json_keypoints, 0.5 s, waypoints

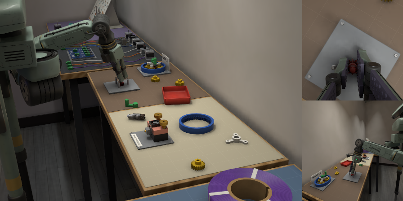R 549 318 52, 29 18 -94, 52 -85 0, 13. Base. Camera 248 -1211 592, 25 89 -39, 96 -29 -4
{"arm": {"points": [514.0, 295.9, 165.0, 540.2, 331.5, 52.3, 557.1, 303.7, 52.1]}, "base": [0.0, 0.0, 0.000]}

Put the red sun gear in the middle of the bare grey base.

{"arm": {"points": [513.9, 296.0, 165.0, 536.3, 338.0, 52.3, 561.0, 297.3, 52.1]}, "base": [-0.2, -0.1, 0.000]}
